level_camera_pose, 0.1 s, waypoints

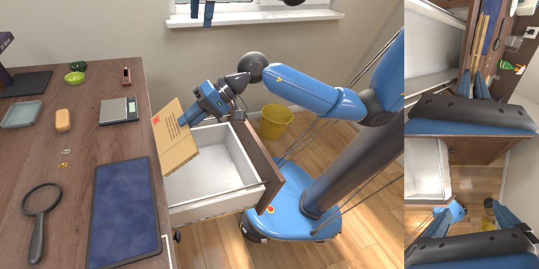R 4 234 798, -6 100 -3, -46 0 89, 94. L -31 371 388, -74 62 -25, -59 -78 -19, 13. Camera 1374, 3 73 68, 100 -4 0
R501558449494600497454500589094 L492593347426562475441422481013

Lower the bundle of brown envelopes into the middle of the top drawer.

L494592353430569480434428481000
